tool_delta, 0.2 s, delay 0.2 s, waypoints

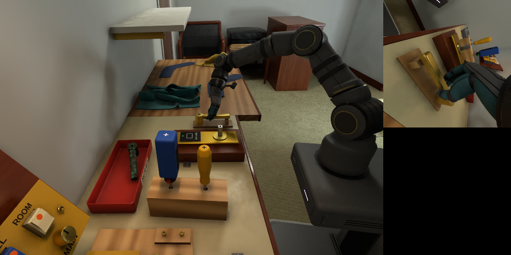R 56 443 785, -39 92 1, -3 0 -100, 15, tips 13 24 104, 20 52 105, 6 52 105. Base. Camera 487, -2 53 84, 100 3 0

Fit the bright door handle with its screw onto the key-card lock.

R492500480500500500485t502521493i499492497m499491496 B500500500
